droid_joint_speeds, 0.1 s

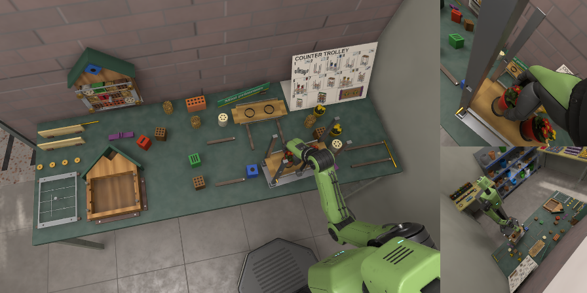R joints 11 1 120 -94 -1, 503 -162 224, 0 -3 -100, 100 1 0, 45, tips 15 15 124, 23 75 125, 6 74 125, -10 37 61. Torso joints 802. Base. Camera 237 287 1381, 35 -16 -92, -44 -90 -1

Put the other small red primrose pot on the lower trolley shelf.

[-0.05, 0.00, -0.10, 0.15, 0.00, 0.69, 0.000, 0.000, 0.000, 0.000, 0.000, 0.000, 0.000, 0.000, 0.000, 0.000, 0.000, 0.000, 0.000, 0.000, 0.000, 0.00]
